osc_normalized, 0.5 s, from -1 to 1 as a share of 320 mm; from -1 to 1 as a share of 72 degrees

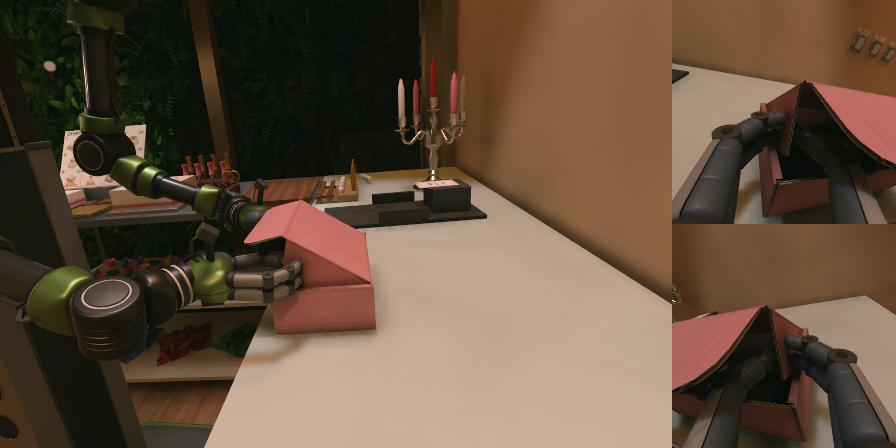R 517 -106 105, 92 37 -10, 36 -92 -14, 0, tips 0 -7 145, 12 8 145, -12 11 146. L 494 108 103, 98 -16 -11, -15 -98 14, 0, tips 0 9 144, 12 -6 144, -12 -10 146. Base. Camera 671 -584 331, -16 94 -31, 99 14 -8

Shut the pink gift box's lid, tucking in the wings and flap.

[-0.001, 0.001, -0.003, 0.000, 0.000, 0.000, 1.00, 0.000, 0.000, 0.000, 0.000, 0.000, 0.000, 0.000, 0.000, 0.000, -0.004, -0.001, 0.001, 0.000, 0.000, 0.000, 0.92, 0.000, 0.036, 0.014, 0.000, -0.039, 0.011, 0.000, -0.020, 0.007, 0.000, 0.000, 0.000]
